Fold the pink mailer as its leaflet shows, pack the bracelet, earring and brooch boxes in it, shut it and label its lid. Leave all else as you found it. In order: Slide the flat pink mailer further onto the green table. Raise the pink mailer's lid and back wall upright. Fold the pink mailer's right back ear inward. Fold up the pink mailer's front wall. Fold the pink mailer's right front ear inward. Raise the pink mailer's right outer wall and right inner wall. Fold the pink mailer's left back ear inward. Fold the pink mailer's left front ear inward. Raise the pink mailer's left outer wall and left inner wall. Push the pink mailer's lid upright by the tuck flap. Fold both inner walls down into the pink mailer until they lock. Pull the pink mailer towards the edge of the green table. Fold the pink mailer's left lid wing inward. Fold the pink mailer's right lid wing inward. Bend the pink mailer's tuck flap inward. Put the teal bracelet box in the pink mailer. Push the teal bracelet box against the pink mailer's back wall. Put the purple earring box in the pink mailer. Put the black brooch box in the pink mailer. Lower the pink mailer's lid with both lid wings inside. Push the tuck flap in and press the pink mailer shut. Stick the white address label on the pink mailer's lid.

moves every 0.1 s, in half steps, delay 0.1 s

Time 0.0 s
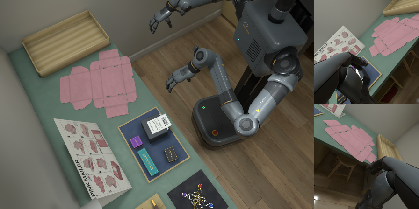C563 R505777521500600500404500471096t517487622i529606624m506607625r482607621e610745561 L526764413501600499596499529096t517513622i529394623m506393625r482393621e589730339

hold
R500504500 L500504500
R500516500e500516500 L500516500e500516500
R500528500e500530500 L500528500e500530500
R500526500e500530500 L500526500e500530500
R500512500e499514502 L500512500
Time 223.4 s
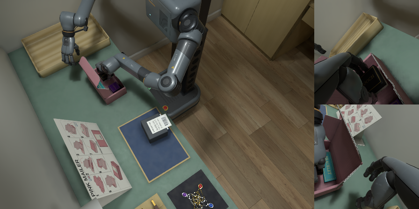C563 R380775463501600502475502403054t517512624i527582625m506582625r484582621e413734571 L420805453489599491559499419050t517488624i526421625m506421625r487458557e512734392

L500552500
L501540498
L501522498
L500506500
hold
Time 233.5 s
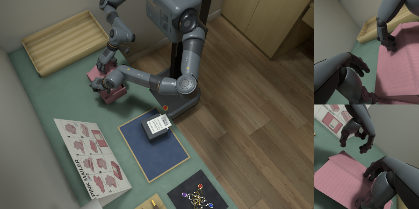C563 R428786453501600501419502442054t517511624i527582625m506582625r484582621e423759552 L418789418498600501591502459053t517488624i527419625m506418624r487460567e526724385

L444516509495526492500
Rt499502499 L441524526496532495500
L438530535498536496500
L435532539498536496500
Rt500501500 L453544537497528498500
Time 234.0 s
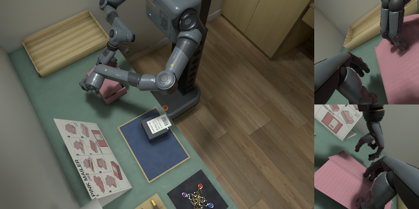C563 R428786453501600501419502442054t516512623i527582625m506582625r484582621e423759552 L402796425504600498575496434053t517488624i527418625m506418624r487460567e503728394

L480562534496518500500
L503556530
L517536522e507510500
Rt500501501 L518518513
L509504505502500501500
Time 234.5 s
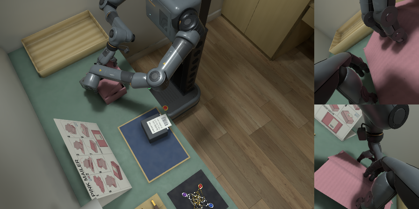C563 R428786453501600501419502442054t516512623i527582625m506582625r484582621e423759553 L402808432504600496569494428053t517488624i527418625m506418624r487460567e499733399

hold
hold
hold
L500500500
R500502500496500502500
R497510498490500513500 L501500503
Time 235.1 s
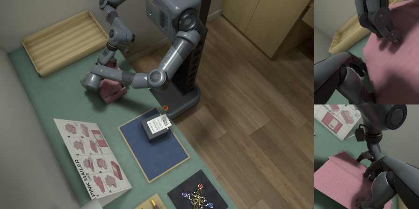C563 R428786453501600501419501442054t517512624i527582625m506582625r484582621e423759553 L402808432503600496569495428053t517488624i527418625m506418624r487460567e499733399

R494516499487498518500t500500499 L502500504
R490516494489498514500
R484516491
R481516489t500503500
R479514488502500497500
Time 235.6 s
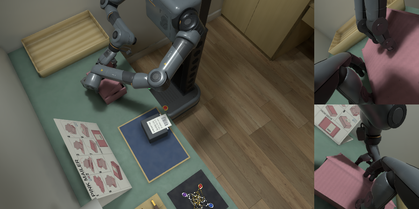C563 R425789451491599493420489441058t517508623i527582625m506582625r484582621e424759555 L402808432503600496569495428053t516488624i527418625m506418624r487460567e499733399

R479512485506500494500t501506501 Lt502501500
R480510486507502492500
R486506492t501510501
Rt501512500m500499500
Rt501513500 Lt502501500i500499499
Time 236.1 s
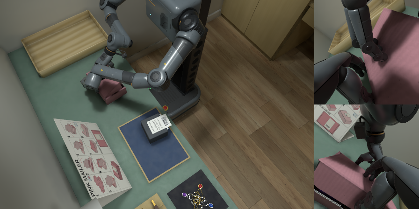C563 R422791449496600497419495441060t516506624i527582625m506583625r484582621e423759553 L402808432503600497569495428053t516488623i527418625m506418624r487460567e499733399

Rt501513500
R497502498500500500500t501513500 Lt503501500
Rt501513499 Li500499500
Rm500498500
Rt501512499
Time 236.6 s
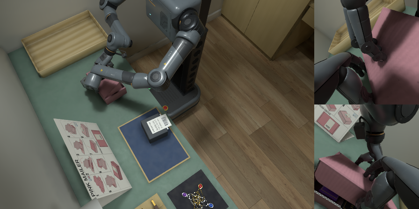C563 R422791449496600497419495441055t516511624i527582625m506583624r484582621e423759553 L402808432503600496569495428054t516488623i527418624m506418624r487460567e499733399

hold
hold
Rt502509499
Li500499501
R499510502497500505500
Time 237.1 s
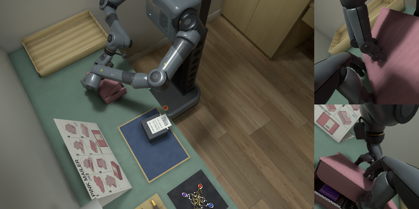C563 R422791449496600497419495441053t517513623i527582625m506583624r484582621e423759553 L402808432503600496569495428054t517488623i527418624m506418624r487460567e499733399

R502518504491500511500t502508500
R506524506489500514500t501507500m500497501
R508526507489500514500 Li500501500
R509520505500500500500t501506500e502502508 Lt503501501
R507510504513500482500e492496490
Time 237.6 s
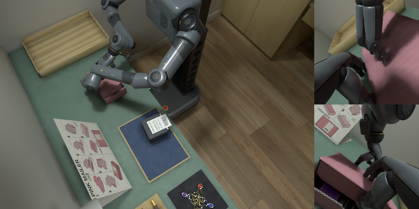C563 R423794450485598489421481442053t517513624i527582625m506583625r484582621e425760557 L402808432503600496569495428054t517489623i527417625m506418624r487460567e499733399

R506508506521500473500m500496500e492496482
R505510503523500469500m500494500e493496480
R505514503522500471500t501507499e494496478
R505520503519500472500m500490499
R503524502515500479500i500499500m500488499 Lt502499499
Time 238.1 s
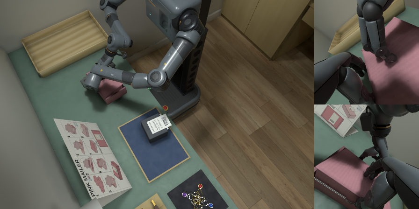C563 R425795451506600505420508441055t518513624i527582625m506586625r484582621e423759552 L402808432503600497569495428055t518490624i527418625m506418624r487460567e499734399

R502520501509500489500t499500500 Lt500499499
R502516501t499495500m500501500 Lt498499499
Rt499494500m500504500 Lt498500500
R500488507501494498500m500505500
R495464513500484500500i500499500
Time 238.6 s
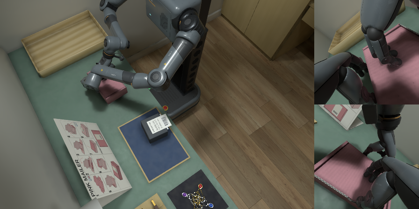C563 R425798452513599510421517441052t517513623i527583625m506580624r484582621e423759551 L402808433503600496569495428054t517489623i527418625m506418624r487460567e499734399

R489444514498478503500 L500500500
R491440516498478503500
R494456510499484502500
R498482503
hold
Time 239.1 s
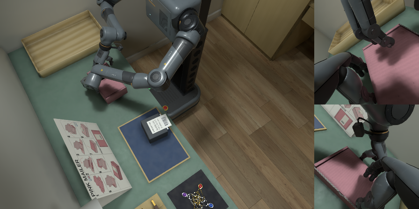C563 R423786455510599510431514429053t517512623i527582625m506582624r484582621e420754556 L402808433503600496569495428054t517489624i527418625m506418624r487460567e499734398

R500500500500500500500
R500500500 Lt500499500m500501500
R487500506498490499500 L497480489500496504500t500493500i499506499m500506500
R470498512497474501500 L496454472501490510500t500488500i499511499m500511500
R459494515496466502500e486466543 L504448461503482515500t500499500i500501500m500501500
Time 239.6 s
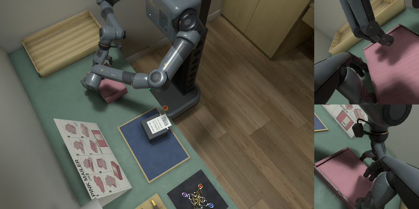C563 R421786456509599510436514424053t517512623i527582625m506582624r484582621e419752559 L402805431501600497571497430047t517485624i526421625m506422624r487460567e502732396

R456494516497464501500 L518460457504476521500t500496500i500501500m500502500r500500499
R456494516497464501500 L527470458505474524500t500499500i500503500m500503500r500500501
R458496517498464503500 L530472457506474525500t500496500r500500501
R462496522499464502500 L531474460506474525500t500496500i500505500m500504500r500500501
R466492526500464500500 L530474462505474524500i500501500m500501500r500500499
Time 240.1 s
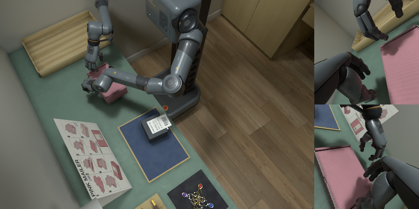C563 R409785460504599510466511407053t517512623i527582625m506582624r484582621e416743569 L407794419481598499584516448035t517479624i526427624m506428624r487460567e523731387

R472492528503466499500 L538476460507476523500t499500500r500500499
R474492529503466499500 L553480457509480524500t500499500i500501500m500501500
R474492529503464499500 L573490455511486525500t500495499i500503500m500503500r500500499
R477492528504464500500 L590500458515492523500t500499500i500499500m500499500r500500501
R483494520503476499500 L599506458517496522500i500501500m500499500
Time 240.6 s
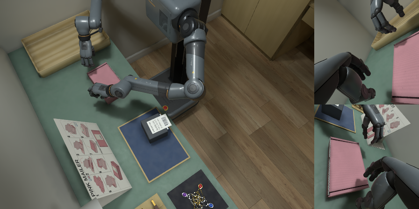C563 R401783468500599513499513401053t517512623i527582625m506582624r484582621e415735574 L421789408460591501586539467028t517475623i526430625m506431624r487460566e550734386

R492498509500490500500 L599506458517498522500m500499500
L597508457516498521500i500501500
L598508460516498521500r500500499
L600506461517496519500
L600504464518494517500
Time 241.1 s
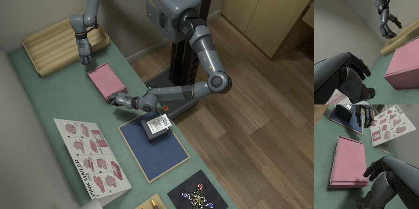C563 R399782470499599513507513401053t517512623i527582625m506582624r484582621e415734575 L447789397442580513577560476030t517476624i526430625m506430624r487460567e571719389

L599502470514492515500
L600498476513490513500
L603494479514488508500
L603494482514486508500
L602494481514486508500
